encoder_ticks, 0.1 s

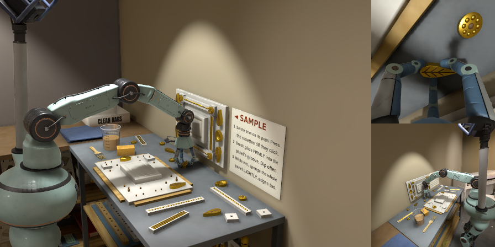R joints -5 65 54 0 58 -12, 661 58 16, -1 0 -100, 96 29 -1, 36, tips 0 -26 146, 22 12 146, -23 13 147. Torso joints 316. Base. Camera -226 -1560 755, 47 84 -27, 88 -48 1
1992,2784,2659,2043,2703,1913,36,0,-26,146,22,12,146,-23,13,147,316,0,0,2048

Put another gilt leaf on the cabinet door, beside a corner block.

1991,2777,2662,2043,2707,1919,21,0,-23,145,17,11,145,-18,10,144,316,0,0,2048
